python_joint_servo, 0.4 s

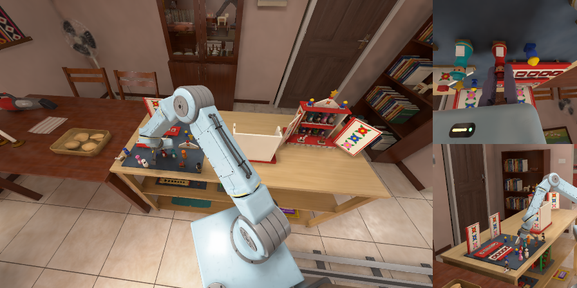R joints -15 51 26 94 -71 42 74, 598 288 68, 33 -3 -94, 11 99 0, 13. Torso joints 525. Base. Head -19 49. Camera 14 159 709, 62 -21 -76, -32 -95 0
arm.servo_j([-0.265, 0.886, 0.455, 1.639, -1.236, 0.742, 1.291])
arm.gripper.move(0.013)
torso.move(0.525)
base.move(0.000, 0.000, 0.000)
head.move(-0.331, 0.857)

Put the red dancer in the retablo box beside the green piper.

arm.servo_j([-0.262, 0.879, 0.459, 1.639, -1.230, 0.748, 1.280])
arm.gripper.move(0.000)
